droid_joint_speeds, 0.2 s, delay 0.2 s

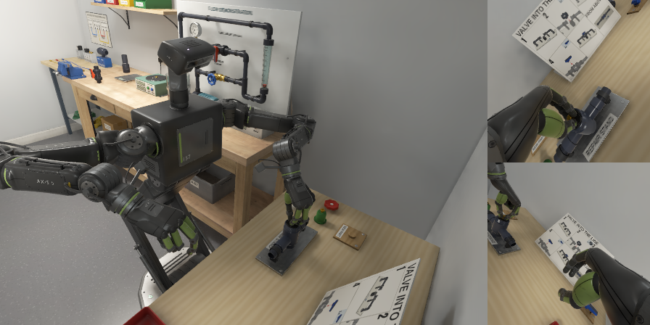R joints 50 105 -39 130 97 -36 10, 407 -324 220, 31 14 -94, 86 38 34, 30, tips 15 24 124, 24 69 125, 7 70 125, -10 40 66, -21 39 60. L joints 85 32 -81 109 58 -76 57, 497 39 113, 0 0 -100, -93 37 0, 2, tips 16 -38 124, 23 -54 125, 5 -57 125, -10 -43 56, -22 -42 51. Torso joints 395. Base. Camera 773 -592 713, -52 68 -51, 77 64 5

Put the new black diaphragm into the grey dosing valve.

[0.00, 0.00, -0.01, 0.00, 0.01, 0.00, -0.01, 0.69, 0.000, 0.000, 0.000, 0.000, 0.000, 0.000, 0.000, 0.000, 0.000, 0.000, 0.000, 0.000, 0.000, 0.000, 0.000, 0.00, -0.05, 0.00, -0.05, -0.01, 0.00, 0.00, 1.00, 0.000, 0.000, 0.000, 0.000, 0.000, 0.000, 0.000, 0.000, 0.000, 0.000, 0.000, 0.000, 0.000, 0.000, 0.000, 0.000, 0.000, 0.000, 0.00]
